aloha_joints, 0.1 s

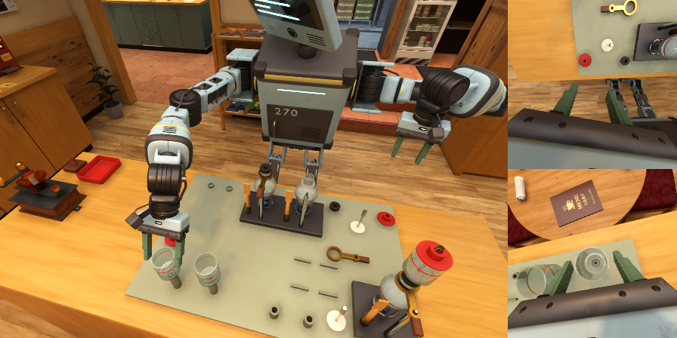R joints 115 21 -98 43 -95 59 -154, 771 -261 172, 51 0 -86, 0 -100 0, 74. L joints 130 70 -82 122 -71 107 -141, 372 332 290, 0 0 -100, -27 -96 0, 52. Torso joints 450. Base. Camera 1006 38 750, -71 -18 -68, -24 97 -1
[2.264, 1.222, -1.432, 2.123, -1.234, 1.876, -2.453, 0.47, 2.005, 0.374, -1.718, 0.757, -1.661, 1.038, -2.696, 0.68, 0.450, 0.000, 0.000, 0.000]

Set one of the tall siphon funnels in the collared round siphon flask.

[2.264, 1.222, -1.432, 2.123, -1.234, 1.876, -2.452, 0.47, 1.996, 0.375, -1.720, 0.761, -1.665, 1.028, -2.693, 0.68, 0.450, 0.000, 0.000, 0.000]
